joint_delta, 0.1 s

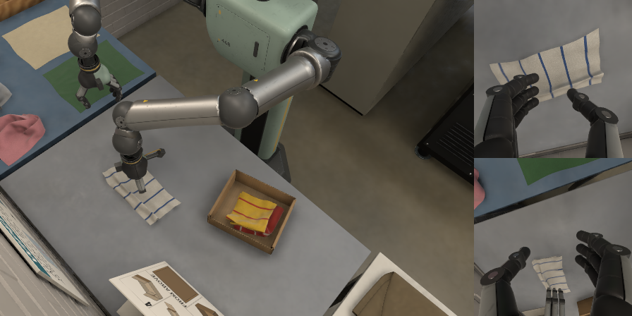R joints 128 47 -125 112 -75 20 -13, 497 -282 176, 1 0 -100, -95 30 -1, 76, tips 0 -47 145, 23 46 146, 0 46 146, -23 45 147. L joints 103 -2 -116 65 -71 22 38, 604 -17 84, 1 1 -100, 49 87 1, 46, tips 0 32 145, 23 -31 147, 0 -31 146, -23 -31 146. Torso joints 681. Base. Camera 903 499 1202, -44 -26 -86, -62 78 8

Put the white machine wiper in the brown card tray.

R534522485529492512508499i500500500r500500500 L497488496488502505567501t500500500i500501500m500500500r500500500 B500500500
